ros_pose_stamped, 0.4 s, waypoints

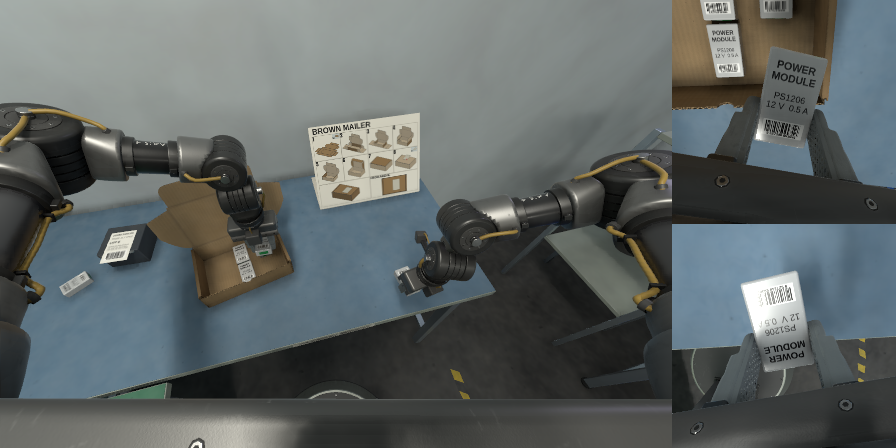R 415 -199 120, 21 9 -97, 38 -93 0, 41. L 508 200 166, 4 -1 -100, 20 -98 2, 41. Base. Head 0 52. Camera 126 0 752, 62 0 -79, 0 -100 0
right_pose: {position: {x: 0.4150, y: -0.1992, z: 0.1198}, orientation: {x: -0.975, y: -0.192, z: -0.111, w: 0.023}}
right_gripper: {position: 0.0414}
left_pose: {position: {x: 0.5077, y: 0.2001, z: 0.1658}, orientation: {x: 0.995, y: 0.101, z: 0.022, w: 0.006}}
left_gripper: {position: 0.0411}
base: {forward: 0.0000, left: 0.0000, turn_left: 0.000}
head: {pan: 0.001, tilt: 0.907}

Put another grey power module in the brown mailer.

right_pose: {position: {x: 0.4149, y: -0.1986, z: 0.1198}, orientation: {x: -0.975, y: -0.192, z: -0.111, w: 0.022}}
right_gripper: {position: 0.0355}
left_pose: {position: {x: 0.5078, y: 0.2003, z: 0.1660}, orientation: {x: 0.995, y: 0.101, z: 0.022, w: 0.006}}
left_gripper: {position: 0.0312}
base: {forward: 0.0000, left: 0.0000, turn_left: 0.009}
